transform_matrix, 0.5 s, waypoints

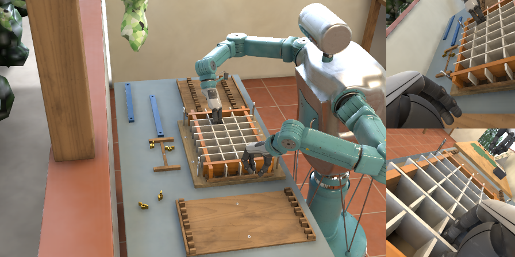R 500 -107 860, -4 2 -100, -2 100 2, 1, tips 15 38 124, 24 54 125, 7 54 125. L 469 348 968, 0 0 -100, -64 77 0, 16, tips 15 -31 124, 23 -62 126, 6 -62 126. Base. Camera 885 1473 1933, -15 -81 -56, -99 17 2
right matrix: -0.999 -0.017 -0.041 0.500 -0.018 1.000 0.016 -0.107 0.041 0.017 -0.999 0.860; gripper: 0.001; thumb: 0.015 0.038 0.124; index: 0.024 0.054 0.125; middle: 0.007 0.054 0.125
left matrix: -0.766 -0.643 0.003 0.469 -0.643 0.766 -0.003 0.348 0.000 -0.005 -1.000 0.968; gripper: 0.016; thumb: 0.015 -0.031 0.124; index: 0.023 -0.062 0.126; middle: 0.006 -0.062 0.126
base: 0.000 0.000 0.000

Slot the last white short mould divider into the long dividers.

right matrix: -0.999 -0.017 -0.041 0.500 -0.018 1.000 0.016 -0.107 0.041 0.017 -0.999 0.868; gripper: 0.014; thumb: 0.015 0.031 0.124; index: 0.024 0.062 0.125; middle: 0.007 0.062 0.125
left matrix: -0.766 -0.643 0.003 0.469 -0.643 0.766 -0.003 0.348 0.000 -0.005 -1.000 0.969
